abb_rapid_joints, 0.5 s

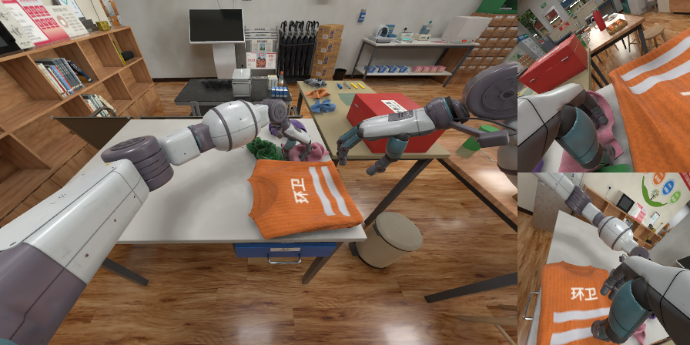R joints 61 67 -15 126 95 -75 -15, 571 -271 1036, 5 8 -100, 50 86 9, 52, tips 21 22 153, 29 94 154, 6 95 155. L joints 102 13 -78 68 90 -58 -31, 822 -168 841, -1 0 -100, -18 98 0, 42, tips 21 -26 153, 30 -89 155, 6 -89 154. Torso joints 404. Base. Head 0 46. Camera 228 0 1356, 70 0 -72, 0 -100 0
T_ROB_R: MoveAbsJ [61.0,67.4,-14.9,126.1,95.3,-74.7,-14.9], vmax, fine, tool0;
T_ROB_R: g_MoveTo 52.4;
T_ROB_R: Set_thumb [21.4,21.6,153.1];
T_ROB_R: Set_index [29.4,94.3,154.1];
T_ROB_R: Set_middle [5.7,94.5,154.6];
T_ROB_L: MoveAbsJ [102.4,12.9,-78.4,68.3,90.0,-58.1,-31.3], vmax, fine, tool0;
T_ROB_L: g_MoveTo 42.3;
T_ROB_L: Set_thumb [21.3,-26.4,153.1];
T_ROB_L: Set_index [29.9,-89.1,154.6];
T_ROB_L: Set_middle [5.6,-89.2,154.0];
Set_torso [403.7];
Set_base [0.0,0.0,0.0];
Set_head [0.0,45.8];

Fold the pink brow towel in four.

T_ROB_R: Set_thumb [21.3,21.3,153.1];
T_ROB_R: Set_index [29.5,94.5,154.3];
T_ROB_R: Set_middle [5.7,94.9,154.2];
T_ROB_L: MoveAbsJ [102.0,12.9,-78.4,68.0,89.8,-57.9,-31.5], vmax, fine, tool0;
T_ROB_L: Set_thumb [21.5,-26.3,153.0];
T_ROB_L: Set_index [29.9,-89.2,154.5];
T_ROB_L: Set_middle [5.6,-89.5,154.1];
Set_base [0.0,-0.1,0.0];
